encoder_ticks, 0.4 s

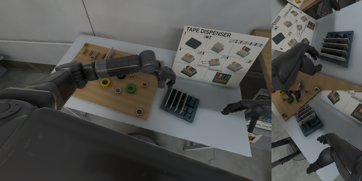R joints 48 70 -64 84 112 -79 -10, 333 -357 140, -71 27 -65, 68 53 -51, 96, tips 15 -12 123, 21 106 124, 4 106 125, -13 107 122, -28 104 102. L joints 49 26 -68 102 48 -60 14, 423 -22 118, -4 -4 -100, -59 81 -1, 22, tips 15 -28 124, 24 -65 126, 6 -65 125, -10 -40 66, -21 -39 59. Torso joints 350. Base. Head 19 61. Camera 58 19 673, 45 16 -88, 32 -95 0
2592,2840,1323,3009,3320,1150,1934,96,15,-12,123,21,106,124,4,106,125,-13,107,122,-28,104,102,2604,2344,1270,3205,2597,1370,2210,22,15,-28,124,24,-65,126,6,-65,125,-10,-40,66,-21,-39,59,350,0,0,2048,2260,2740

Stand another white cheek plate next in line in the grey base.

2591,2840,1323,3008,3320,1150,1934,96,15,-12,123,21,106,124,4,106,125,-13,107,122,-28,104,102,2531,2425,1364,3263,2390,1255,2539,22,15,-28,125,24,-65,126,6,-65,125,-10,-40,66,-21,-40,60,350,0,0,2048,2260,2740
